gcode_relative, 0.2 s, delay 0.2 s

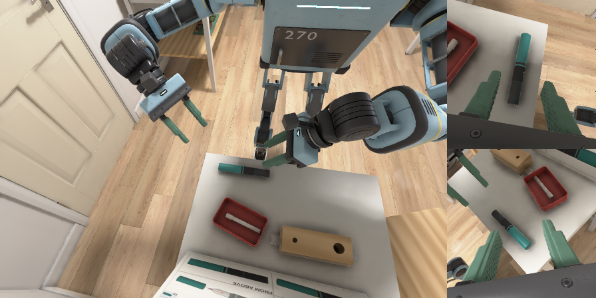R 493 -295 195, 37 67 -64, 82 -57 -12, 50. L 492 -108 131, 0 -64 -77, -100 0 0, 50. Base. Camera 788 -142 614, -51 -15 -85, -18 98 -6

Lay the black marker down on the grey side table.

M2
